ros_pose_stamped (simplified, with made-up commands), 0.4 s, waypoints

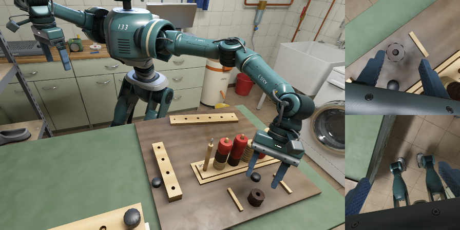R 416 21 268, 0 0 -100, 0 -100 0, 110. L 317 782 112, 40 3 -92, 9 -100 1, 56. Base. Camera 706 734 544, -66 -44 -61, -58 81 4
right_pose: {position: {x: 0.4160, y: 0.0213, z: 0.2685}, orientation: {x: -1.000, y: 0.000, z: 0.000, w: 0.000}}
right_gripper: {position: 0.1100}
left_pose: {position: {x: 0.3170, y: 0.7817, z: 0.1120}, orientation: {x: -0.978, y: -0.043, z: -0.205, w: 0.005}}
left_gripper: {position: 0.0560}
base: {forward: 0.0000, left: 0.0000, turn_left: 0.000}

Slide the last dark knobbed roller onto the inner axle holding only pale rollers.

right_pose: {position: {x: 0.4160, y: 0.0212, z: 0.2684}, orientation: {x: -1.000, y: 0.000, z: 0.000, w: 0.000}}
left_pose: {position: {x: 0.3273, y: 0.7955, z: 0.0921}, orientation: {x: -0.969, y: -0.075, z: -0.236, w: 0.019}}
base: {forward: -0.0001, left: 0.0000, turn_left: 0.000}
